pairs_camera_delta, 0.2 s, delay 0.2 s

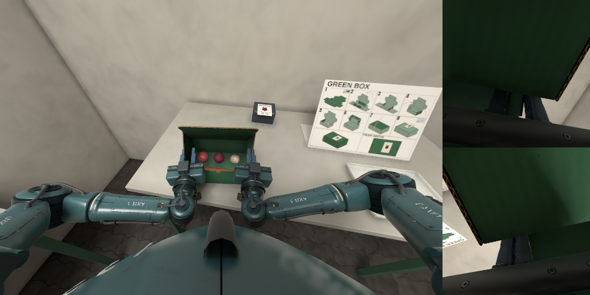R 104 19 526, 9 -71 70, -99 -11 2, 2. L -116 17 533, -7 -71 71, -100 10 0, 24. Base. Head 0 45. Camera 504, 0 -71 -71

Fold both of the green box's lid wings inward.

R: position x=+1 y=+3 z=+3 rotation rx=-1.0 ry=+0.0 rz=+0.0 grip=-2 | L: position x=-5 y=+12 z=-13 rotation rx=-0.1 ry=+1.0 rz=+3.2 grip=+1 | base forward=+0 left=+0 turn_left=+0.0
